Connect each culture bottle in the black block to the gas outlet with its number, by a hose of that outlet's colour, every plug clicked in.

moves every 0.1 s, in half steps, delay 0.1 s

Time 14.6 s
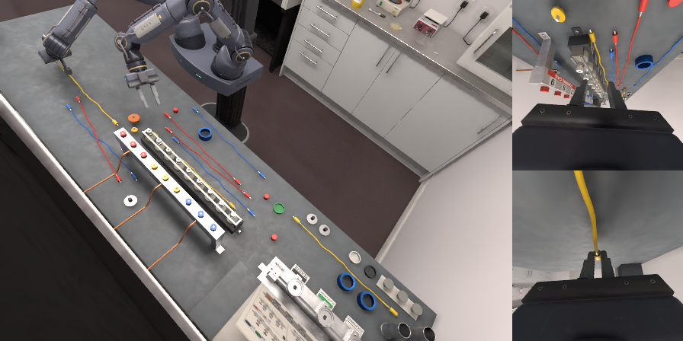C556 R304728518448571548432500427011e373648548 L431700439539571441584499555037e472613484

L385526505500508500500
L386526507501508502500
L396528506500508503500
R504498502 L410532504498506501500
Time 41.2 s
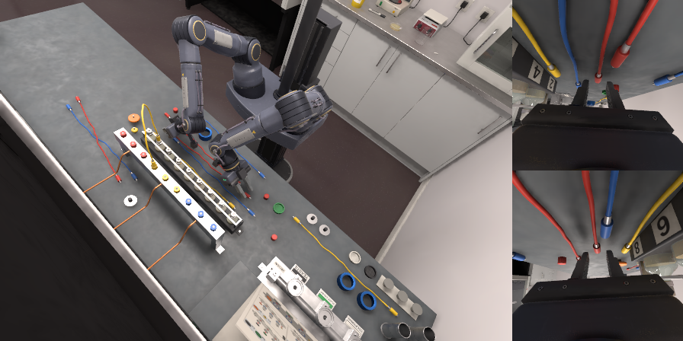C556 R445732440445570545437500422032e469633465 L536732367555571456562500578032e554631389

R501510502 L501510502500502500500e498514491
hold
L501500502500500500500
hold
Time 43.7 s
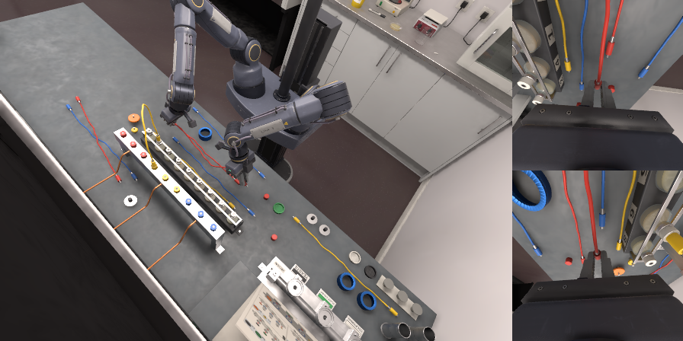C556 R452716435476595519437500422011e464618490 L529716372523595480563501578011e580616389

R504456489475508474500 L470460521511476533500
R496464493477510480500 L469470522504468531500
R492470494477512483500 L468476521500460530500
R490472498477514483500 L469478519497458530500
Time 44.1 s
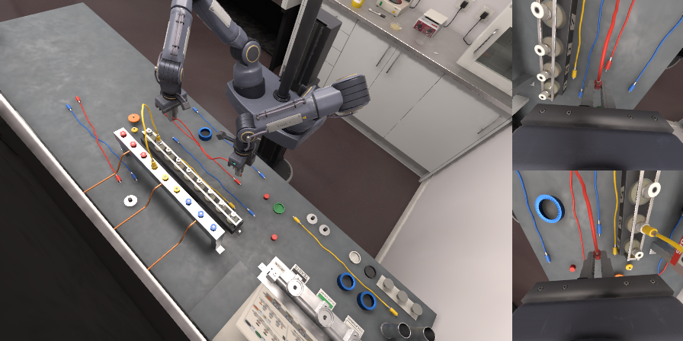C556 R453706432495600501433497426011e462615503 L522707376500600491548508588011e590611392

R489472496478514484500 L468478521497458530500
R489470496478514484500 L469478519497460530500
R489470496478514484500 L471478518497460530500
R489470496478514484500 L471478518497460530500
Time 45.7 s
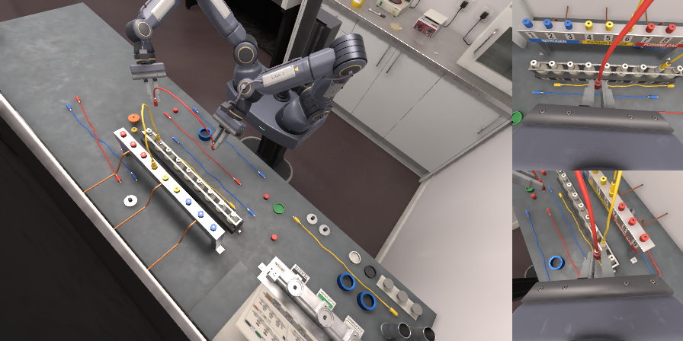C556 R440682426524574438407498462011e460618530 L497689389456574449427504568011e584598414

R452502430 L493508480
R448508423 L493514477
R458510419 L495516473
R474510425 L495518470
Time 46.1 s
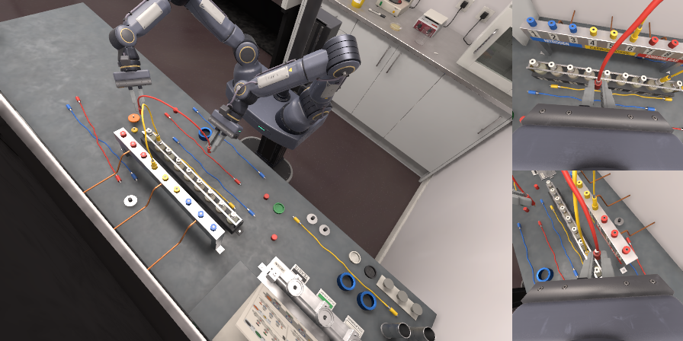C556 R428683410525572435407500463011e450629514 L494691385456571445422500563011e579599412

R496508426498502501500 L494522466
R516508427 L490524461
R533508431 L490526458
R541508435 L490528458
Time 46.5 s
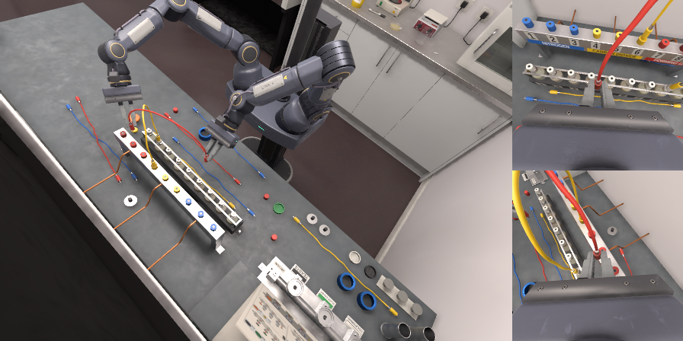C556 R428685396525572435407500464011e449633504 L492696378456571445422500563011e576602409

R543512440 L490530461
R537514451 L489528467
R526516466e499518472 L492524475
R517514480 L495520486
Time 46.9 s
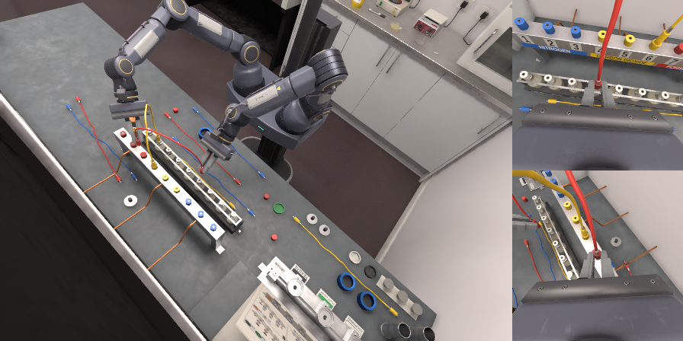C556 R436688383525572435407499464011e450635494 L489702370456571446422500563011e571606404

R509512492 L496512493
R507506499 L499508498
R504502502
L501500502
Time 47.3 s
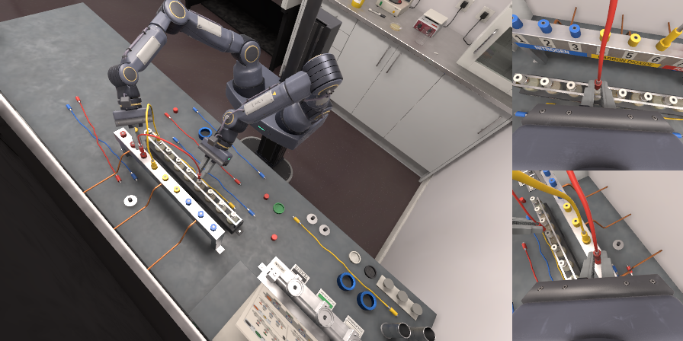C556 R438691380525572435407499464011e450637492 L488706367456571445422500563011e569608402

hold
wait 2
R501502502499500498500 L501502502
R500504500 L501504502498500501500
R500510500497500500500 L503510500
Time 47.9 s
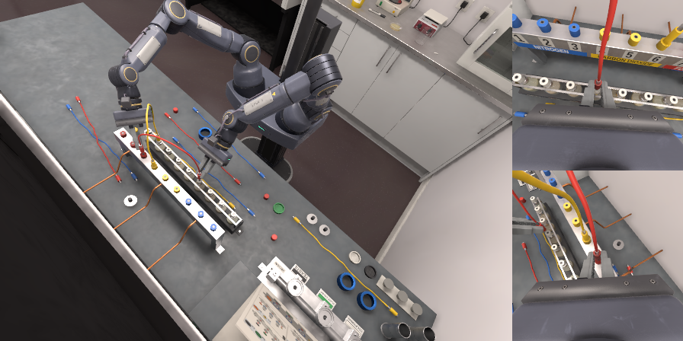C556 R438692380525571434407500464011e449638492 L488706367456571445422500563011e568608402

R501512502 L503512500498500501500
R503518503500500500500 L503516500
R503522503503500500500 L503520500502500499500
R500530503506500500500 L504526499505500496500
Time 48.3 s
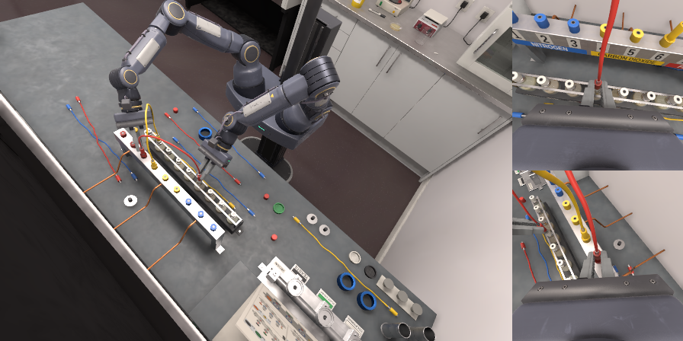C556 R438694380525570434407500464011e449639492 L488709367455570445422500563011e567610401

R498540504508500501500 L504532499
R498548504 L506538498506498495500
R497554505511500501500 L506542498508498493500
hold
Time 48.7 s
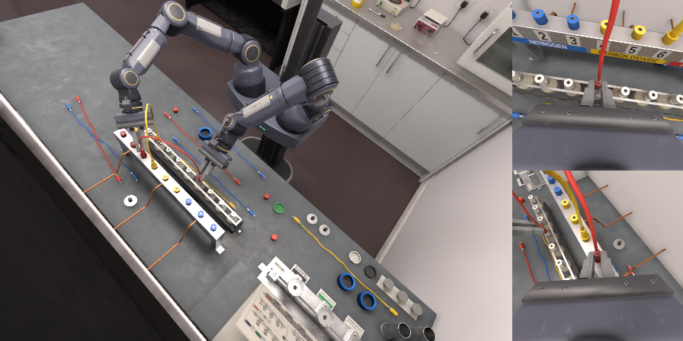C556 R438695380525569433406499465011e448640492 L488711367455570445422500563011e565611400

L506536498
hold
L506534498
R498534504510498502500 L504526499506500495500
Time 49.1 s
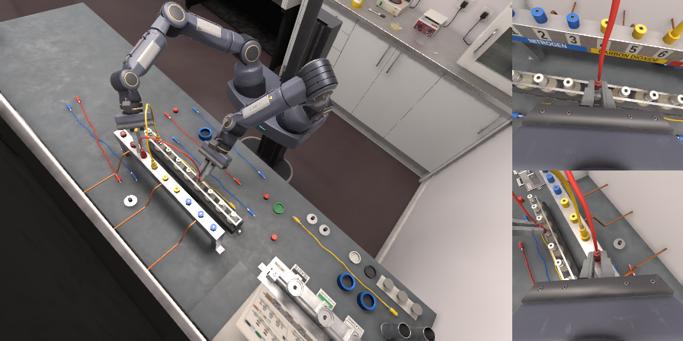C556 R438696380525570433406500465011e448641491 L488711367455570445422500563011e565611400

R500522503507498502500 L504516499505500496500
R500508503504498502500 L503504500503500497500
R501496502501500502500 L501494502500500500500
R501492502 L501492502
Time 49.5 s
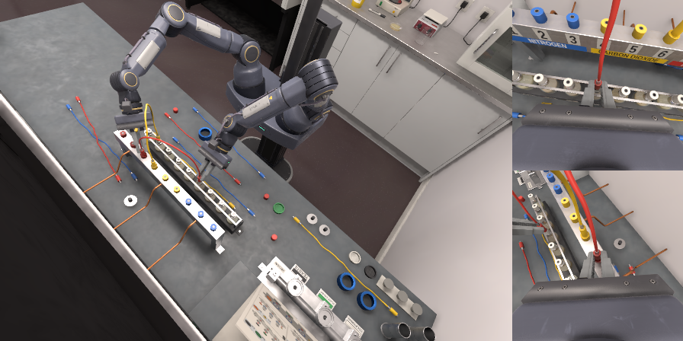C556 R438696380526570434407500464011e448640492 L488711367455570445422500563011e566611400

hold
hold
hold
hold
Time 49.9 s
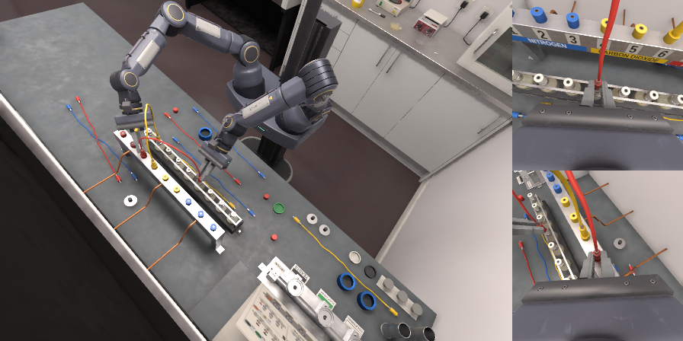C556 R438696380525571434407500464011e449640492 L488711367456571445422500563011e567611400

R501492502498500501521 L500492500498500501521
hold
hold
hold
hold
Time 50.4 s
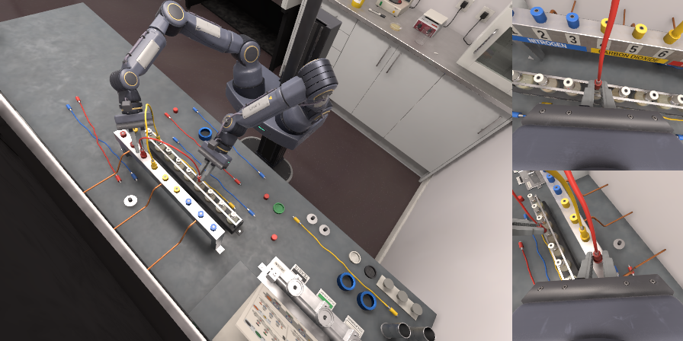C556 R438695380525570433407499464024e449639492 L487710367456571445422500563017e567610401

hold
R500500503 L505500503
R498494507 L508494506
R496486517 L512486514
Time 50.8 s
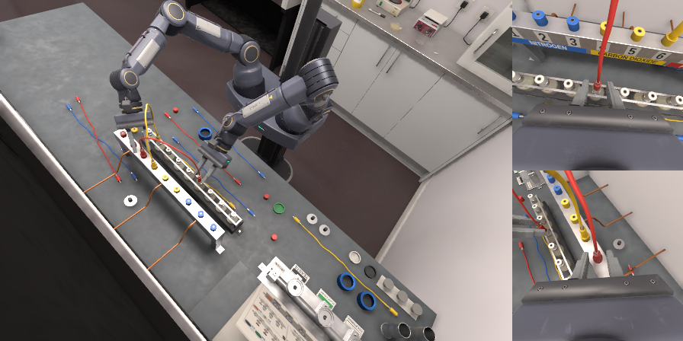C556 R437695380525570434407499464032e449639492 L488710367455570445422500563032e567610401

R494478527 L516478521
R485470540 L525468529
R474464552 L532460533
R466466564 L537456536
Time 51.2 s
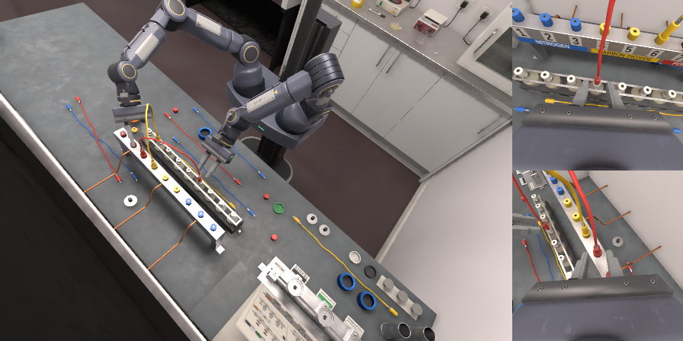C556 R435690385525570433407499464032e449636497 L491705371455570445422500563032e571606403

R460466575 L540454542
R471470582 L540458542
R492476587 L539462538
R520480589 L536466535
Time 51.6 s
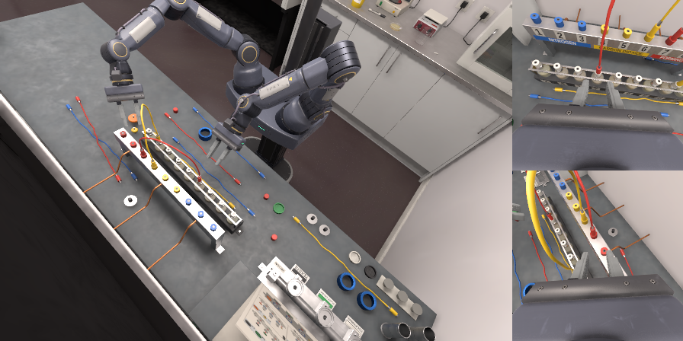C556 R427683403525570433407499464032e449630513 L500695381455570445422500563032e584599411

R546486595 L532472533
R565490595 L531478532
R576492598 L532480530
R575492591e562456579 L529480527
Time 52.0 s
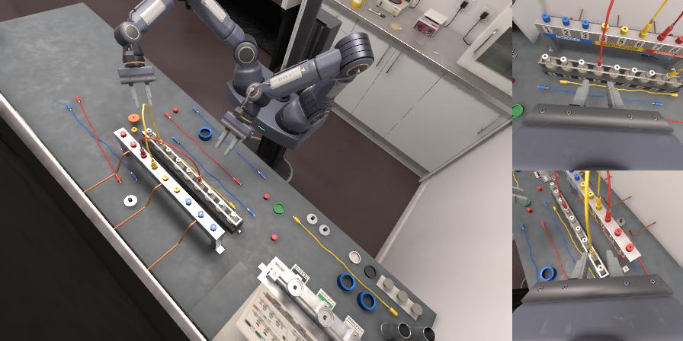C556 R437680423525570433407499464032e460619533 L506689388455570445422500563032e592596416

R570492582 L524482524
R557494567 L519486521
R537496545 L515490514
R521498524 L509494508
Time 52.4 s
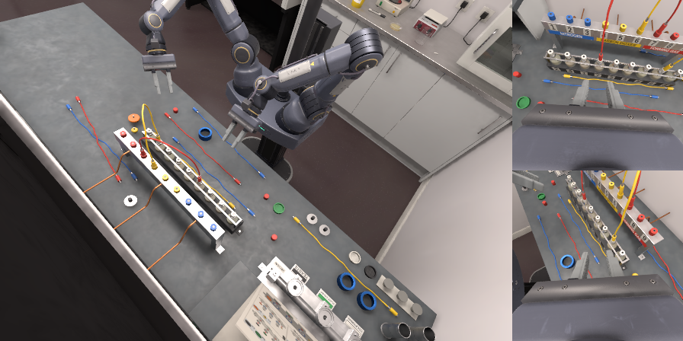C556 R450679439525570433407499464032e472611544 L511686393455570445422500563032e598595419

hold
R504498502
hold
hold
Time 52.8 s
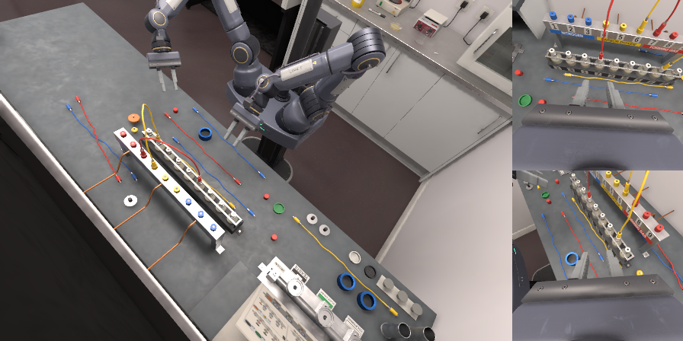C556 R452679441525570434407499464032e473611544 L511685393455570445422500563032e598595420

R500502503504500502500 L503502500500504494500
R500506506508498503500 L504506499501508489500
R499512508515496511500 L506512498501514480500
R496520511522494516500 L509516495502520475500
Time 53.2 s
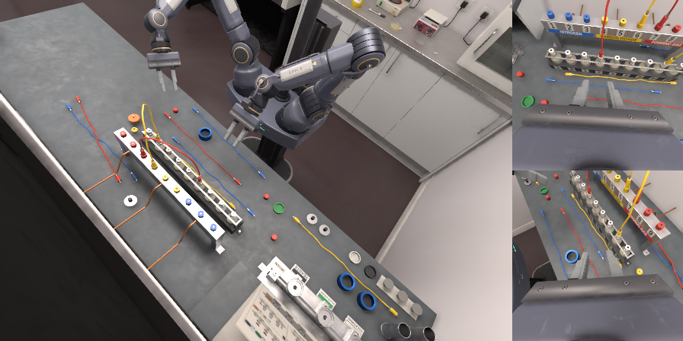C556 R452681442524574437407499463032e473610543 L512686393457573447425504566032e598595419

R496524514527494519500 L512518495502526466500
R493528517530492519500 L512522495503528460500
R493528517531492520500 L512524495504530459500
R492528518531492523500 L513524494504530459500
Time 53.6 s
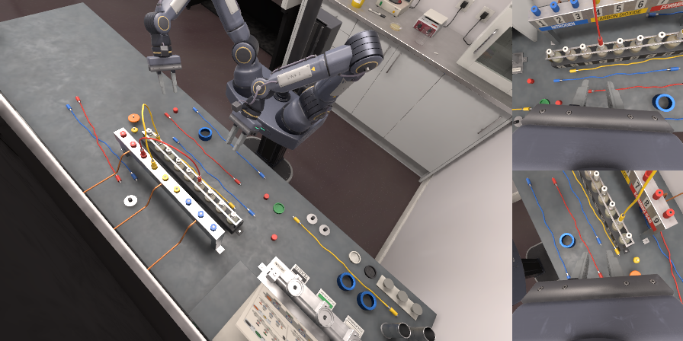C556 R450686445517587454410495457032e474608538 L514691392468584455442520579032e596595417

R492526518531492523500 L515522492503530458500
R493526519533492522500 L515520492503532458500
R492526518531492520500 L513520494503530460500
R493526517531492520500 L515522492503530460500
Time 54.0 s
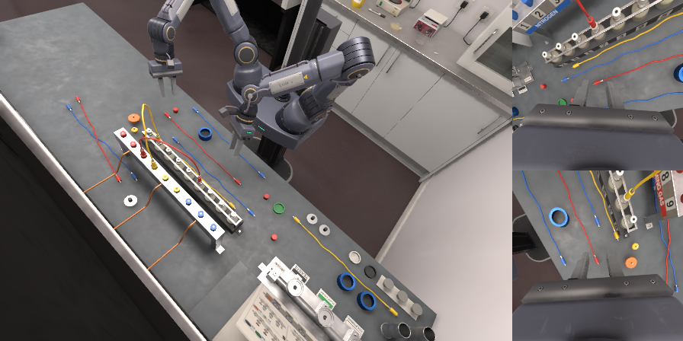C556 R448693449502598479414491449032e473607529 L516696390488592463472533590032e588599411

R492524518531492520500 L515520492501530459500
R492524518533492522500 L515520492503530458500
R492524518533492522500 L515518492503530458500
R492522518531492523500 L515518490504530459500
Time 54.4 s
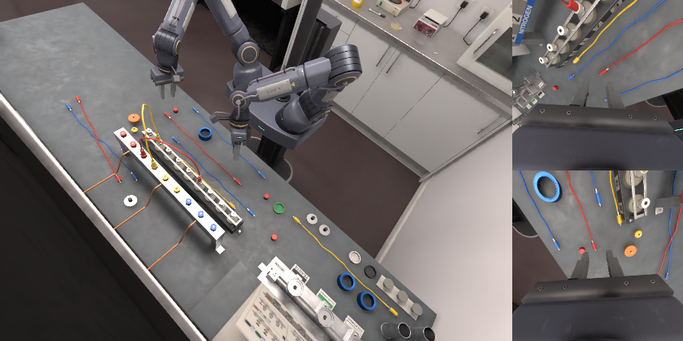C556 R446698452489599499418491443032e470607523 L519700388507594466499535594032e582601407

R492522518531490523500 L515518490503532460500
R492522518531490520500 L515518490503530460500
R492520518531492520500 L513516491501530459500
R493520517531492520500e479522449 L512516489501530459500
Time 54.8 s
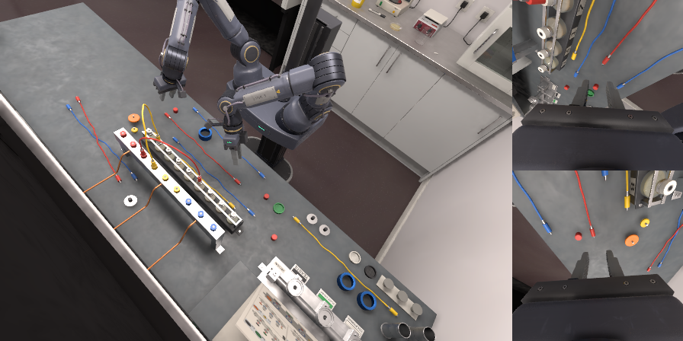C556 R443703456473594521424492436032e467610513 L522704386527589464530528591032e572606403

R493520517531492520500 L514516488501530459500
R490520516530492522500 L514516488503528460500
R492520515528492520500 L512516489502528463500
R493524514527492519500 L511522491502526463500
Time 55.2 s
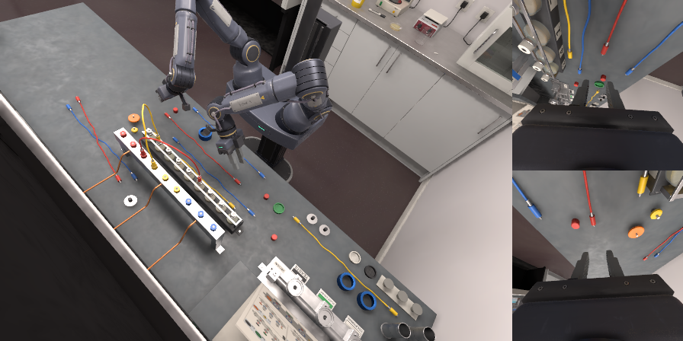C556 R441707459457582539429496430032e464614502 L524708383544579458556513582032e561612402

R495534510520496514500 L509532492502520472500
R498544507515496511500 L506544495500514482500e464538486
R500554506508498506500 L504554499501508492500
R503560503 L503560500
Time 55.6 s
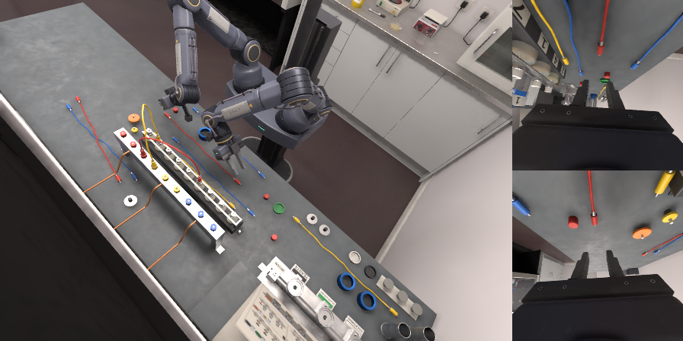C556 R440716461448571548432500427032e461621491 L525716382552571452568501573032e552620400

R501554502 L503552500500500500500
R503538500500500500500 L501538502
R501520502 L501522502
R503510500 L503510500
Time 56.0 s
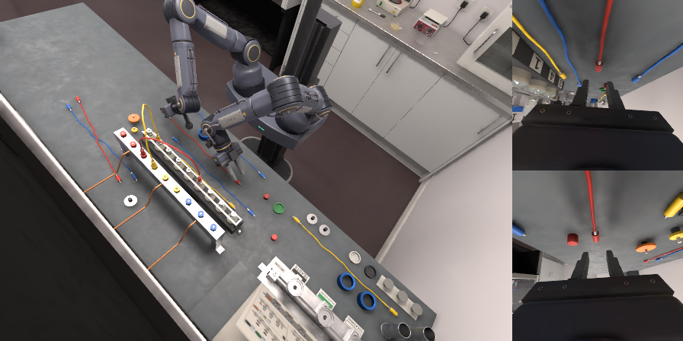C556 R440726461448570548432500427032e458628485 L525726382552571452568500573032e546627398

hold
L501500502
hold
hold
R501498502
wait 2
R501504502e493510501 L503504500
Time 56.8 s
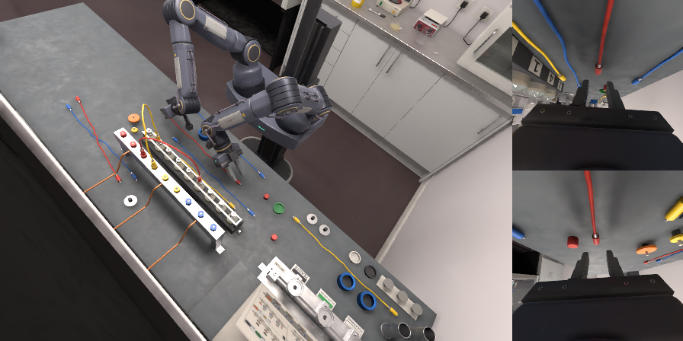C556 R440727461448571548432500427032e458628485 L525727382552571452568500573032e546627398

R503510500 L503510500
R503520500 L501520502
R503526500 L500526500
R501526502 L502528499
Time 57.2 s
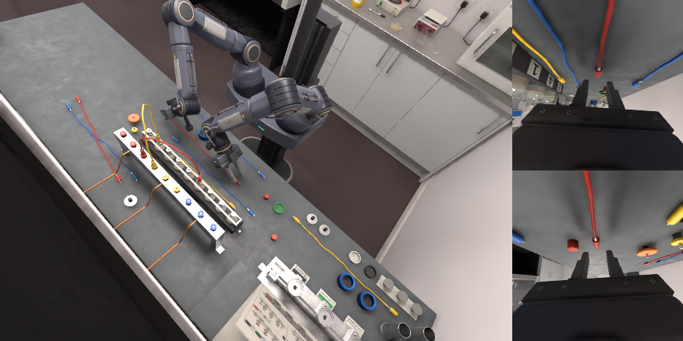C556 R440730461448571548432500427032e457632483 L525730382552571452568500573032e544630398

R501524502 L503524500
R503518503 L501516502
R503510500 L501508502
R503502500
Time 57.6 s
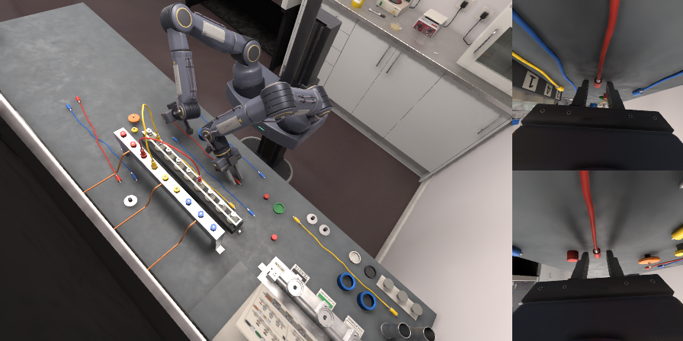C556 R440735461448571548432500427032e456634482 L525735381552571452568500573032e543632397

L503500500
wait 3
R501498502500500500468 L501500502500500500468
hold
hold
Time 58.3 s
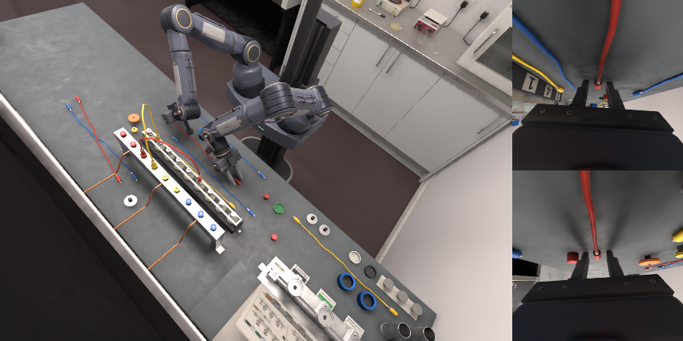C556 R440735461448571548432500427032e456634482 L525735381552571452568500573032e543632397

hold
hold
hold
hold
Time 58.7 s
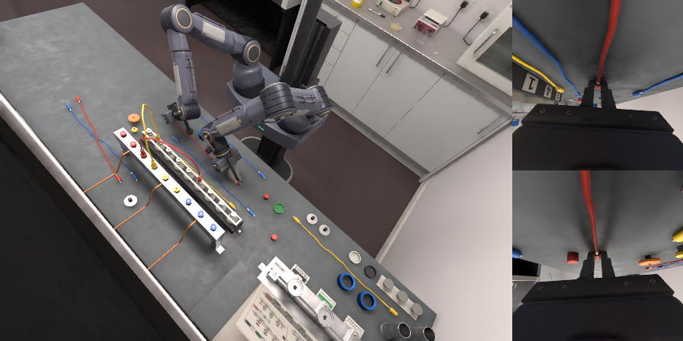C556 R440735461448571548432500427012e456634482 L525735381552571452568500573012e542633397

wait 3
R503492500497500497500 L501492502503500503500
R504484499493500492500 L500484503507500508500
R509472495487500488500 L495470507513500515500
R511460491480500480500 L491458511519500521500
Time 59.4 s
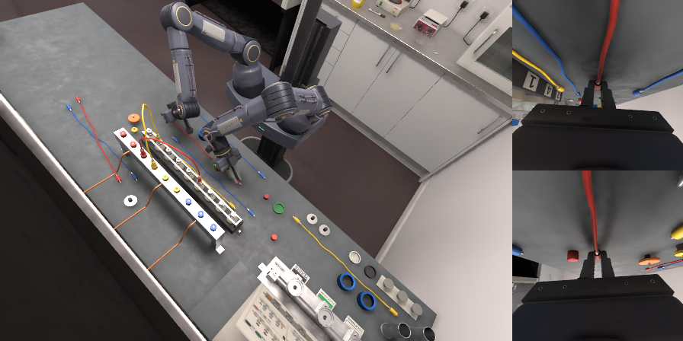C556 R441733461451574546432500427011e456630486 L525733382549574454568500573011e547628396

R518448487475500471500 L488448516524500527500
R521440484471500467500 L482442519531500532500
R524434479468500467500e511456591 L479436521533500535500
R526434475467502465500 L477434523532498536500
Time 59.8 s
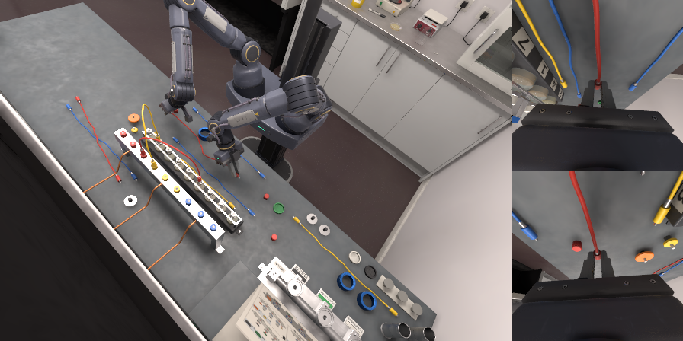C556 R443724458465588533432500427011e458622499 L522723385535588467568500573011e560620394

R521442476468502467500 L474442525528494534500
R516448475469504471500 L470450524522486534500e563480495
R509456476473506478500 L468462521512476532500
R503462476476508481500 L466470519504468531500
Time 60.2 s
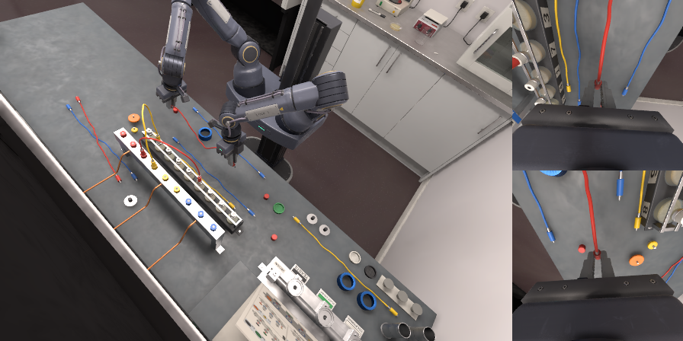C556 R448710452490599508430499429011e461615517 L515710390508599489562504578011e579612393

R499470477477510483500 L465476520500462530500
R494472478478512484500 L465478520500460530500
R494472478480512486500 L463478519500458530500
R496472477478512487500 L463478519498460528500
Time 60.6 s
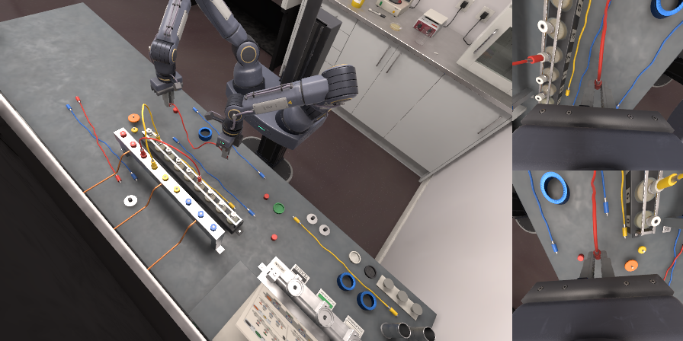C556 R447704448501600494425496434011e462614522 L508705394492599489540513591011e581608397

R496472477477512486500 L465478518498458528500
R494472476478510484500 L466480516498460528500
R494472476478512484500 L464478516497458530500
R494472476478512487500 L464478516497458530500
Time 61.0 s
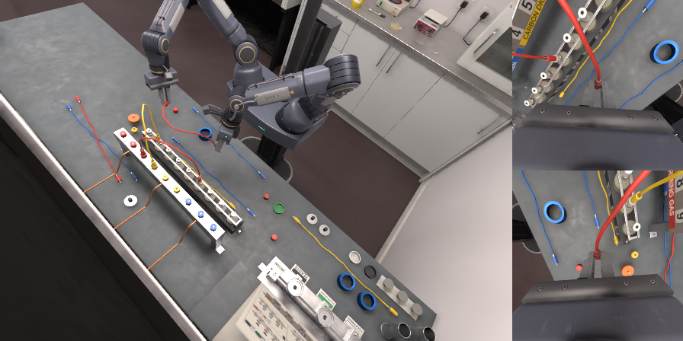C556 R446698442510597478420495441011e462615526 L500701397476595483508520598011e581604402

R494470478478512487500 L466476516497458530500
R494470478480510486500 L466476516500458530500
R494470476480510486500e487520519 L468476515498458528500
R494470476477512486500 L467476513498456528500
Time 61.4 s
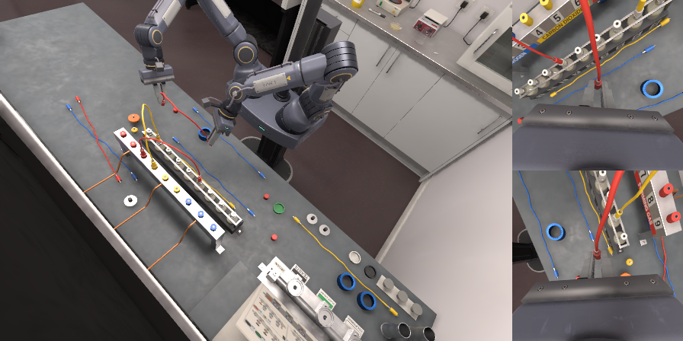C556 R444692437517591462414494449011e461617530 L492697400463588472474519595011e579600410

R493468477477512486500 L468476515497458530500e471494531
R493468477480512486500 L468476515498458531500
R493470474480510486500 L469478514498458528500
R490472471478510487500 L469478514498460528500
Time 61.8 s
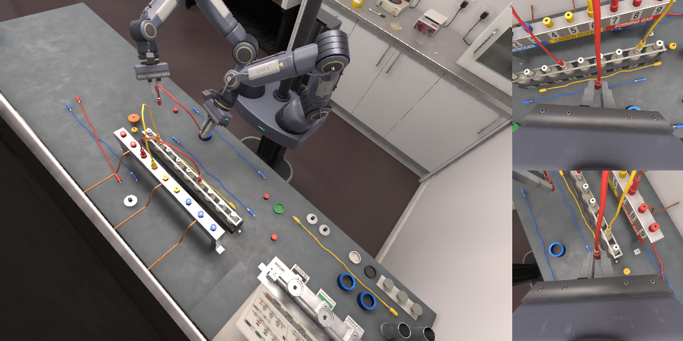C556 R442686432522582447410496457011e459620534 L485692403456579458443512581011e573599417

R481480463482508489500 L469480516499468523500
R473486452488506492500 L472486517499476517500
R463496437493504495500 L472492517499486511500
R453504429 L472496517500494506500
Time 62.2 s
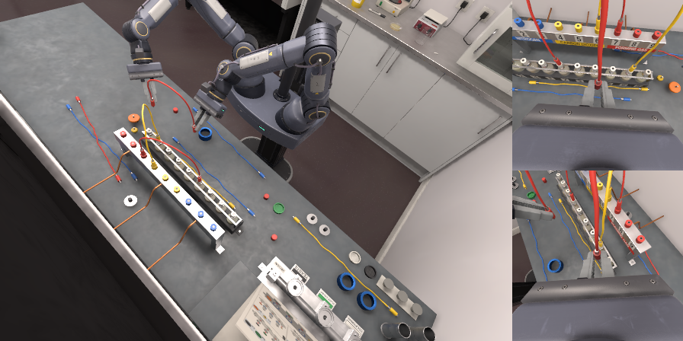C556 R438682424525572435407499463011e454626533 L478688407456571446424502565011e565599423

R451508423 L472498517
R454510423 L475498517
R467514423 L479498516
R481516424 L483498515
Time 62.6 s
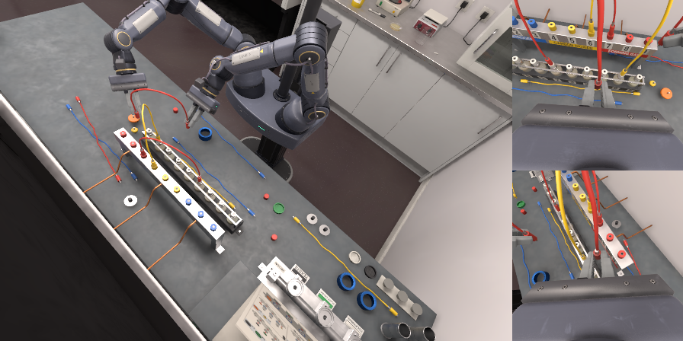C556 R427683408526571434407500463011e447634517 L472688410455570445422500563011e559601425

R497516433 L491498511
R509518447 L495498507500500500500
R514520461
R511518477 L501498502
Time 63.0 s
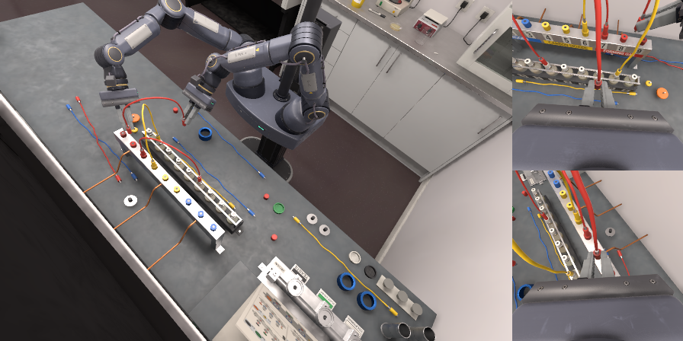C556 R425688394525571435407500463011e445641503 L469688412455570445422500563011e557602426

R508512488
R505508496
hold
hold
